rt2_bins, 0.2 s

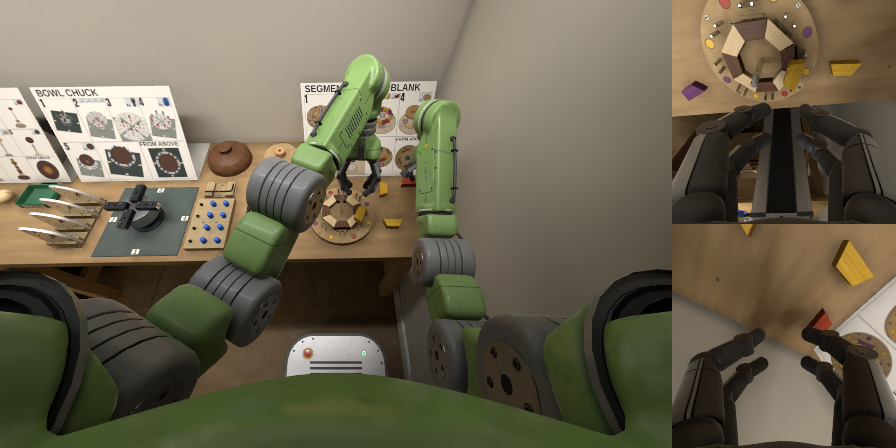R 598 -273 108, 14 -21 -97, 81 58 -1, 37, tips 18 -27 147, 18 27 146, -18 27 147, -18 -27 147. L 516 -60 177, -35 2 -94, -10 -99 2, 27, tips 18 22 147, 18 -22 147, -18 -21 146, -18 22 147. Base. Head 0 60. Camera 99 -2 709, 49 0 -87, 0 -100 0

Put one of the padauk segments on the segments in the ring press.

0 151 126 120 115 120 77 179 128 128 128 128 128 128 128 128 128 128 128 128 161 147 136 128 120 173 200 128 128 128 128 128 128 128 128 128 128 128 128 128 128 128 128 128
